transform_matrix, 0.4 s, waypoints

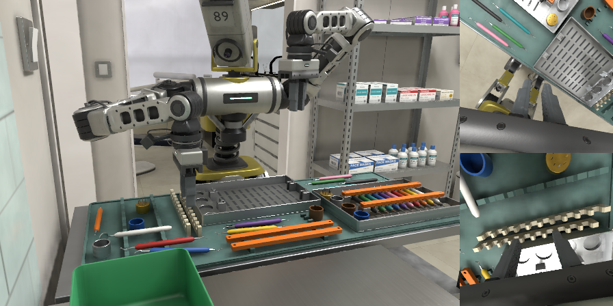R 448 -241 53, -1 0 -100, -100 -1 1, 50. L 352 75 237, 0 0 -100, 41 -91 0, 18. Base. Camera 1213 -380 370, -92 29 -27, 30 95 0
right matrix: 0.009 -1.000 -0.006 0.448 -1.000 -0.009 0.001 -0.241 -0.001 0.006 -1.000 0.053; gripper: 0.050
left matrix: 0.914 0.405 0.002 0.352 0.405 -0.914 -0.001 0.075 0.001 0.001 -1.000 0.237; gripper: 0.018
base: 0.000 0.000 0.000

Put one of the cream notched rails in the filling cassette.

right matrix: 0.018 -1.000 0.002 0.451 -1.000 -0.018 -0.002 -0.238 0.002 -0.002 -1.000 0.052
left matrix: 0.627 0.779 0.001 0.362 0.779 -0.627 -0.002 0.161 -0.001 0.002 -1.000 0.157
